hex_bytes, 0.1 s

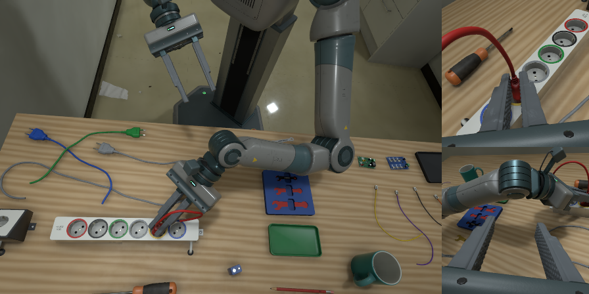R 23 490 409, 47 48 -74, -88 34 -34, 60. L -51 660 118, -57 58 -58, -72 0 70, 13. Camera 729, 14 87 47, 99 -16 0

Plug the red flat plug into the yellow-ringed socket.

80080080080080080087F7F5801807800800800FEF
